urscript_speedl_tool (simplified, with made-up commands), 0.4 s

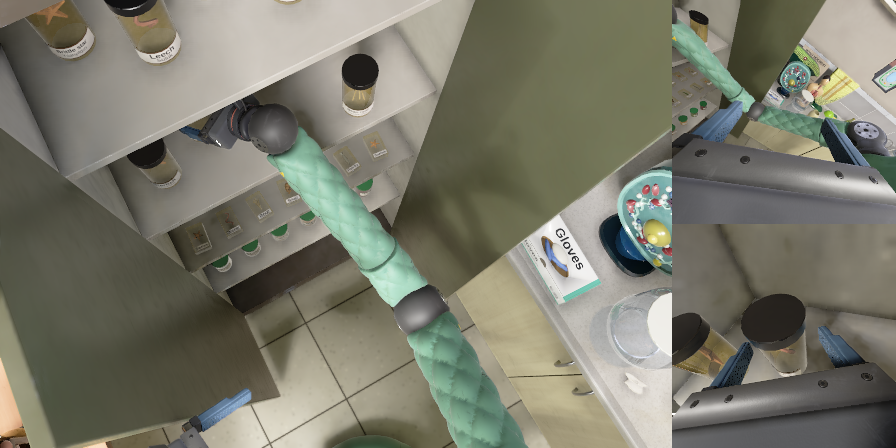R -268 1027 521, -77 47 43, 49 0 87, 92. L -84 778 -60, 76 38 54, 65 -32 -69, 110. Camera 1126, 0 96 27, 100 0 0

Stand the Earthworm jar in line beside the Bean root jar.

right: speedl(in_tool([0.017, -0.003, 0.046, 0.00, -0.01, 0.00]), a=5)
right: rq_move(42)
left: speedl(in_tool([-0.001, 0.002, -0.001, 0.00, 0.00, 0.00]), a=5)
left: rq_move(0)
